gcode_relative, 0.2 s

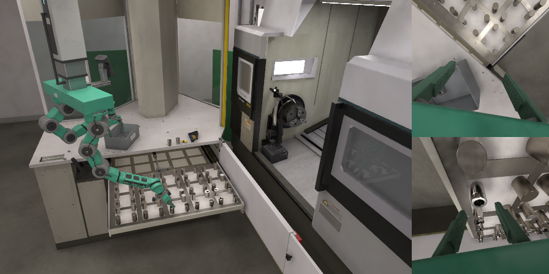R 363 -441 79, 45 -15 -88, 31 95 0, 60. L 344 204 454, 8 -9 -99, -100 4 -9, 104. Base. Camera -730 -1846 1497, 65 63 -44, 70 -72 0

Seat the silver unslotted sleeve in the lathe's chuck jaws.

T1 G91 G1 X2.0 Y-0.6 Z-12.0
